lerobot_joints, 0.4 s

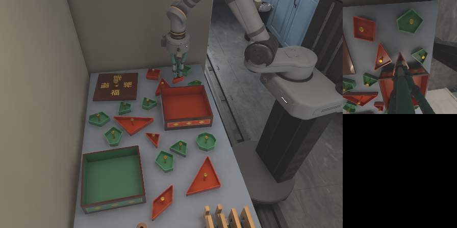R joints 13 30 29 113 -12 45 8, 458 -271 98, 0 0 -100, -89 -46 0, 12. Torso joints 743. Base. Camera 792 654 856, -22 -65 -73, -95 31 0
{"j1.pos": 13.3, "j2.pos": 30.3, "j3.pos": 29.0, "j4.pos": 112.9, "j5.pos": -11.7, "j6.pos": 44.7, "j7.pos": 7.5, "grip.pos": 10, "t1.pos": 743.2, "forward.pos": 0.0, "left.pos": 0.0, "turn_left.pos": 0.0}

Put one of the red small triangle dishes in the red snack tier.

{"j1.pos": 9.3, "j2.pos": 32.7, "j3.pos": 28.0, "j4.pos": 111.3, "j5.pos": -12.4, "j6.pos": 47.8, "j7.pos": 25.6, "grip.pos": 7, "t1.pos": 743.2, "forward.pos": 0.0, "left.pos": -0.2, "turn_left.pos": 0.0}
